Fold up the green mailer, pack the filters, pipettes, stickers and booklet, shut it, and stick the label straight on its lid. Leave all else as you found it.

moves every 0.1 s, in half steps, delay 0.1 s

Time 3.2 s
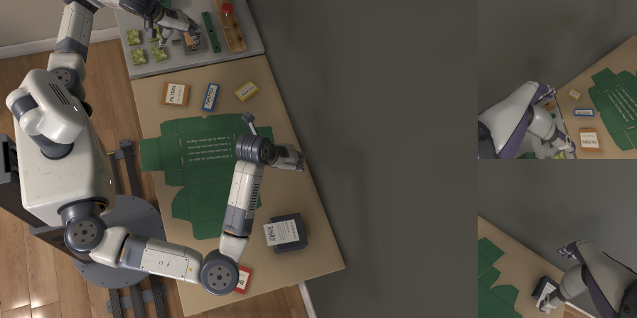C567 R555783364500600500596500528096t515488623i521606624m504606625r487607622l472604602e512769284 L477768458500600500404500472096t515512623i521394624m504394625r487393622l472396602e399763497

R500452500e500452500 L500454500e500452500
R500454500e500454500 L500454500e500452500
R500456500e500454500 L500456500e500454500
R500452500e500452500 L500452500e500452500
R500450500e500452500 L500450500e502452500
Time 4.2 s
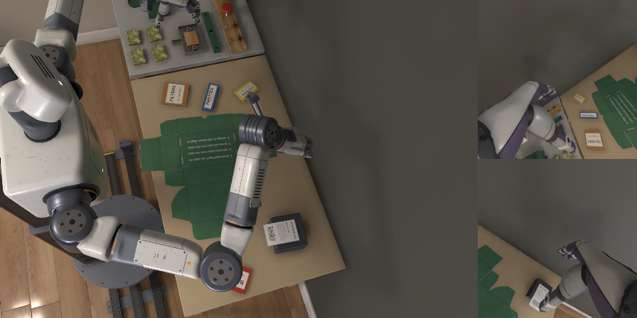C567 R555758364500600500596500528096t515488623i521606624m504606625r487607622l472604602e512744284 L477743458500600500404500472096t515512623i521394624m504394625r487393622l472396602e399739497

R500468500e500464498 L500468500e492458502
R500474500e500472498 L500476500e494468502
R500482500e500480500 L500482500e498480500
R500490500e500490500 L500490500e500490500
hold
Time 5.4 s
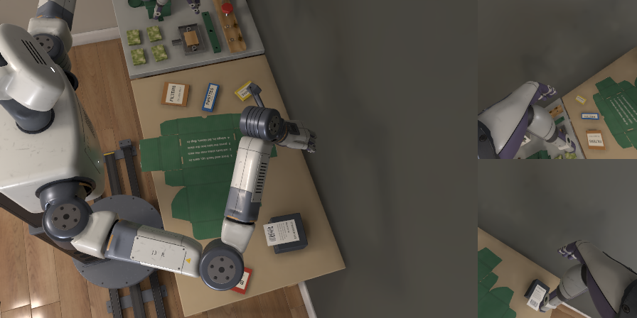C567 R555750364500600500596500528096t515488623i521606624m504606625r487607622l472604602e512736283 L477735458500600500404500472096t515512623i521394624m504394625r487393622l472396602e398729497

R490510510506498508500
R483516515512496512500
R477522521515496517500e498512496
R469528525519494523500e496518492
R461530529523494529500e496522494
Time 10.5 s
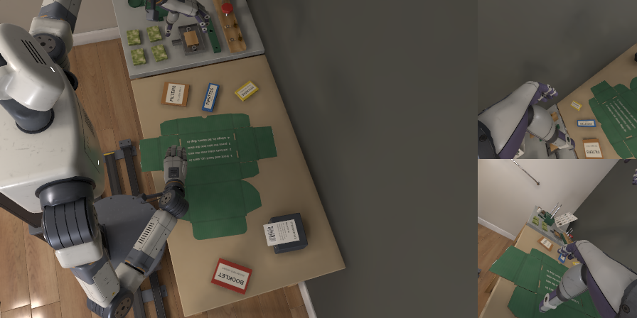C567 R471843384497589545495455589096t515488623i521606624m504606625r487607622l472604602e438808269 L486747450503600500402503480093t515508624i521400625m504399625r488399622l472399604e403732497

L552574446498516492500t500497501i500501500m500501500
L552574446498516492500t500495501i500503500m500503500
L554574446500514492500t500504499i500498499m500501500
L554574448500514492500
L554574448498514492500
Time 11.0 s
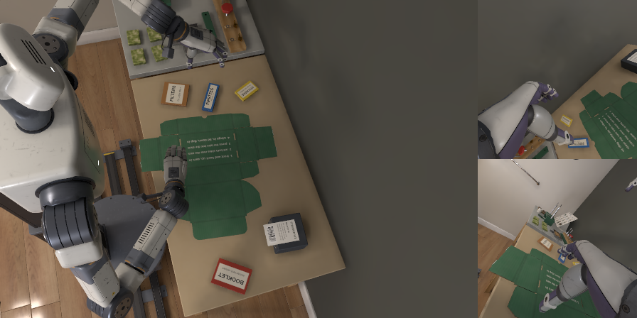C567 R471843384497589545495455589096t515488623i521606624m504606625r487607622l472604602e438808269 L500766435510600498401510493086t515503625i521402625m504401625r488400622l472400605e415741494

L552574446498514492500i500499500
L552572448500514492500e547542476
L552574448500514492500
L554574446498514492500
L554576446498516492500
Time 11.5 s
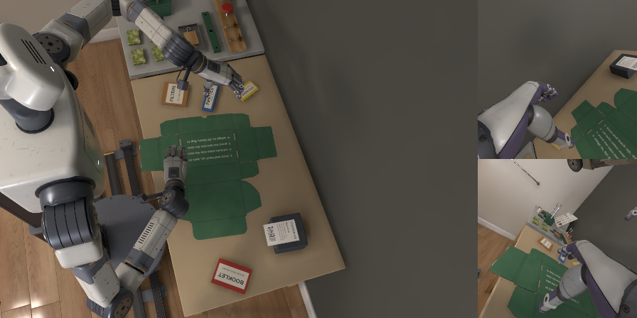C567 R471843384497589545495455589096t515488623i521606624m504606625r487607622l472604602e438808269 L514786421516599496401516506090t515505625i521401625m504401625r488400622l472400605e427753488

L554574448500516492500
L552574448500514492500
L552574448498514492500
L554574448498514492500e538540457
L554572448500514492500e538536455
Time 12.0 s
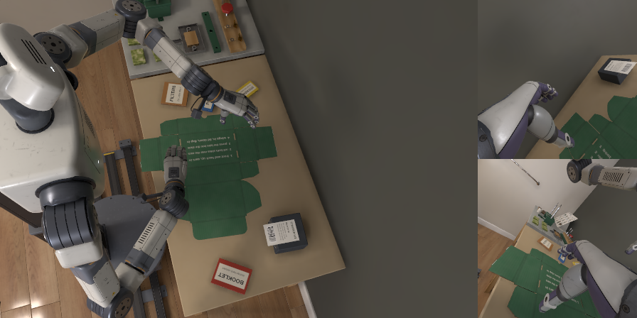C567 R471843384497589545495455589096t515488623i521606624m504606625r487607622l472604602e438808269 L528806406521597492404522520090t515505625i521401625m504401625r488400622l472400605e437767478

L554574448500514492500e538536451
L554574450498514492500
L556574450498514492500
L554574448498514492500
L554572448498514492500
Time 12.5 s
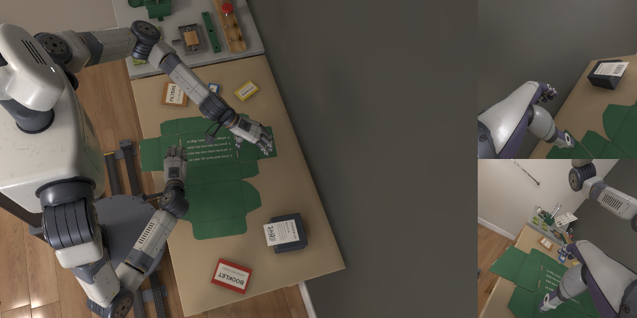C567 R471843384497589545495455589096t515488623i521606624m504606625r487607622l472604602e438808269 L542825392526596489410528532090t515505625i521401625m504401625r488400622l472400605e447776465

L554574448500514492500
L556572450500512492500
L552568454498512494500
L535542471498508496500
hold
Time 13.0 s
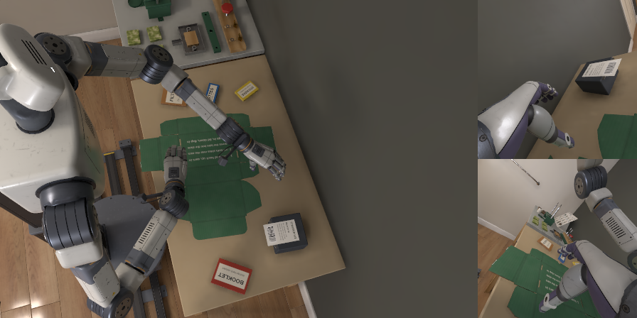C567 R471843384497589545495455589096t515488623i521606624m504606625r487607622l472604602e438808269 L555844378530594484416533543090t515505625i521401625m504401625r488400622l472400605e458781446

L502500502
hold
hold
R500536500t500505501i500495501m500495500r500495500l500497502 L500536500
R500572500 L500572500
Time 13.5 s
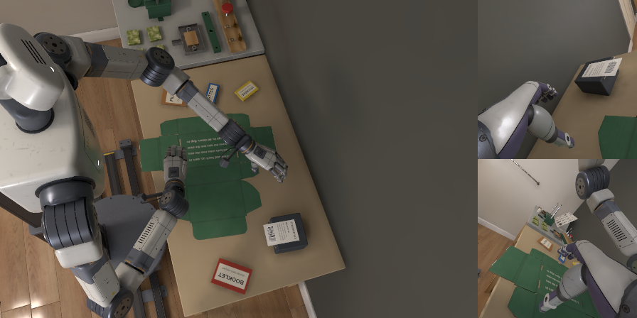C567 R471844384497589545495455589096t515488623i521605624m504606625r487607622l472604602e438808269 L556845378530594484416534543090t515505625i521401625m504401625r488400622l472400605e459781443

R498590500500498500500t500505501i500495501m500495500r500495500l500497502 L498592502
R500588500t500504501m500499500r500497500l500498501 L500588502
R500578500t500509502i500496501m500499500l500498501 L498578500
R500560500t500501500i500499500m500498500 L500560500
R498540500t500498499 L500542500
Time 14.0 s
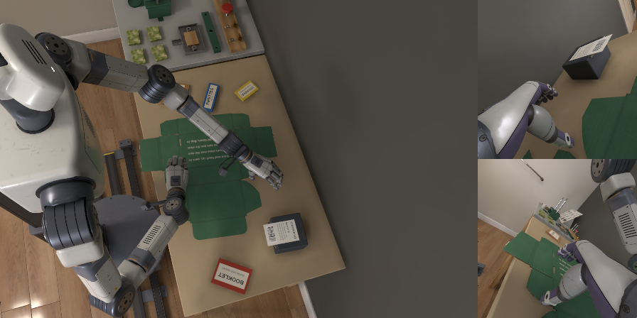C567 R471865384497589545494455589086t515498625i521598626m504601625r488600622l472600605e439810273 L556866378530594484416534543090t515505625i521401625m504401625r488400622l472400605e459787431

R498528500i500502499m500499500 L500528500
R500516500 L500514500
Rt500497500
hold
Rt500495499
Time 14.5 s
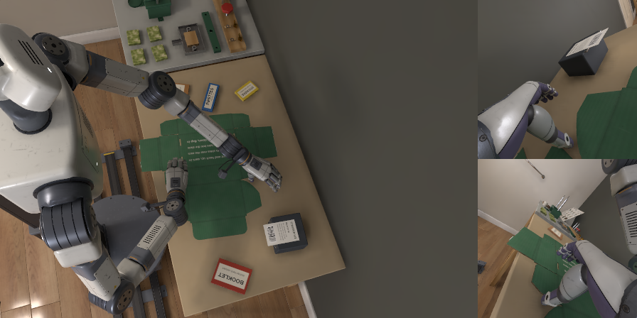C567 R470868384497590544494456590087t515497625i521599625m504599625r488600622l472600605e439810275 L556870378530594485416534543090t513505625i521401625m504401625r488400622l472400605e461786425

Lt503500500
R504514502t499494498 L496514504
R514512505502502500500 L488512504500502498500t503501500
R520510509502506500500t499493499 L480508503498504498500
R524506511502506500500t496494499 L478506503498504498500t504505499
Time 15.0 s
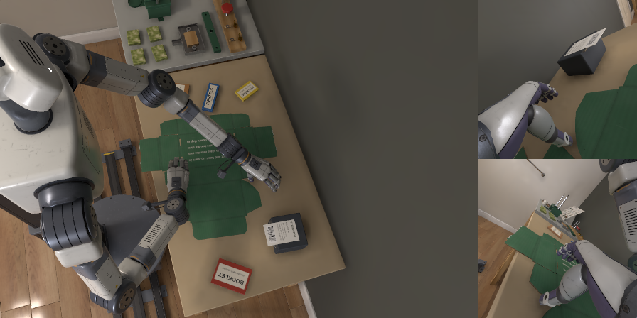C567 R472868385498590543495457590089t520496624i521600625m504599625r488600622l472600605e440810275 L554870378529594485417533544086t513501625i521401625m504401625r488400622l472400605e461787427

R526506511502506498500t492495499 L478504503498504498500t504507498
R530504509502506498500t490496498 L478502503
R514502497502502500500t489498498 L474502499500504500500t502507499
R491502478504494498500t490499499 L468502491500506500500
R472502457508488498500t492499499 L462502487500508498500
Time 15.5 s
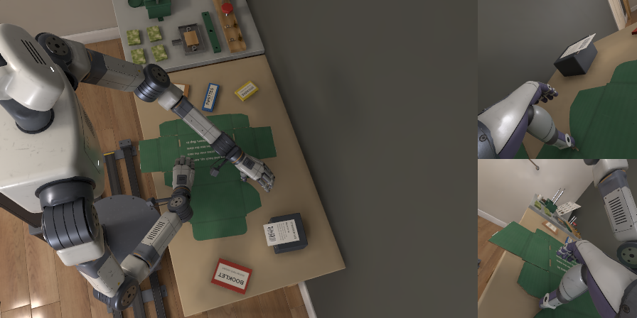C567 R476868386499591542499458591092t515493624i521600625m504599625r488600622l472600605e441811277 L548870378529594483419534547090t516505624i521401625m504401625r488400622l472400605e455790434

R464500443508486500500t496498499 L452502486500508500500
R471500431506488500500t499497499 L448502492500508500500
R481502419506492500500t502496499 L448504504498508500500
R503502416t503496499 L451504524498506500500
R529502421500500500500t504496500 L454504544500504500500
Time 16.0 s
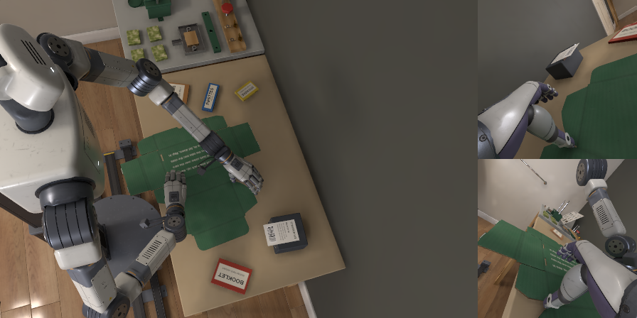C567 R469868369496588547491453588089t510496624i521600625m504599625r488600622l472600605e436806265 L536869376528594481422534553090t516506625i521401625m504401625r488400622l472400605e447794441

R554504436496506500500t504495499 L456504560500504500500t501505498
R574506457494512500500t502495499 L457506568500504500500
R585506475492516500500t501495499 L455506572500504500500t499505498
R590506491490518500500 L451506570500506500500t498505499
R592506505490520500500t496495499 L444506566500508502500t497505499
